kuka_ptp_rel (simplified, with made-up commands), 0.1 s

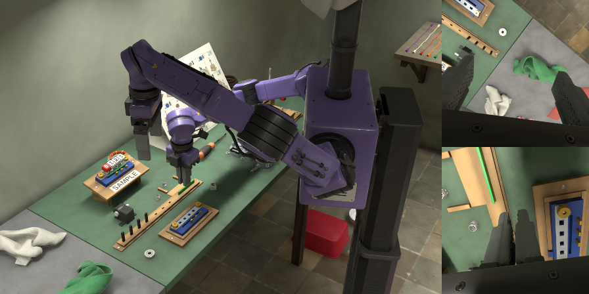R joints 62 25 110 96 22 124 137, 485 -55 912, 0 0 -100, -90 44 0, 9. L joints 151 38 48 89 -8 -117 74, 489 235 1239, 0 0 -100, 0 100 0, 94. Torso joints 783. Base. Camera 159 1236 1916, 13 -82 -55, -99 -15 -1

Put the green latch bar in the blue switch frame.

R: PTP_REL {A1 -1.53, A2 -0.13, A3 0.01, A4 -1.61, A5 -0.25, A6 -2.22, A7 -0.22}
R: GRIP(18.0)
L: PTP_REL {A1 -0.07, A2 -0.02, A3 0.00, A4 -0.07, A5 -0.02, A6 0.01, A7 -0.05}
